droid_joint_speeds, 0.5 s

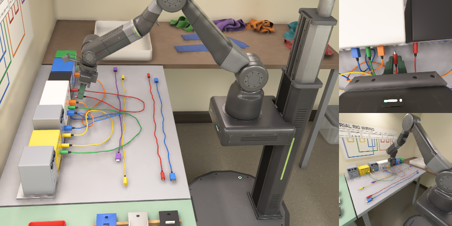R joints 3 55 66 1 43 -4, 720 -99 852, 26 0 -96, 0 -100 0, 12. Torso joints 431. Base. Camera 564 1259 1689, -13 -82 -56, -99 11 6

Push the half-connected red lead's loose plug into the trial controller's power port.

[0.00, 0.02, -0.02, 0.00, 0.01, 0.00, 1.00, 0.000, 0.000, 0.000, 0.000]
